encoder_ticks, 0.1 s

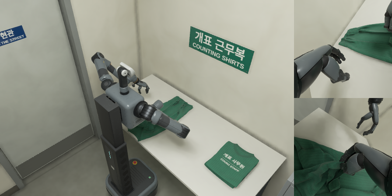R joints 35 49 -78 133 29 -53 25, 339 39 102, -2 0 -100, 35 94 0, 0, tips 17 45 120, 24 57 124, 6 56 123, -13 53 121. L joints -60 123 20 127 20 -9 75, 447 272 162, -1 0 -100, -86 51 1, 44, tips 16 -17 123, 26 -77 124, 6 -78 125, -15 -77 121. Torso joints 732. Base. Camera -703 -1146 1668, 49 58 -65, 74 -67 -4
2452,2604,1163,3561,2379,1444,2334,0,17,45,120,24,57,124,6,56,123,-13,53,121,1365,3444,2271,3493,2278,1948,2899,44,16,-17,123,26,-77,124,6,-78,125,-15,-77,121,732,0,0,2048

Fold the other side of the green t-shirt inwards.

2430,2612,1149,3575,2350,1448,2331,0,20,62,112,23,42,118,6,51,121,-13,52,121,1364,3444,2272,3492,2278,1948,2900,45,16,-16,123,26,-78,124,6,-77,125,-15,-78,121,732,0,0,2048
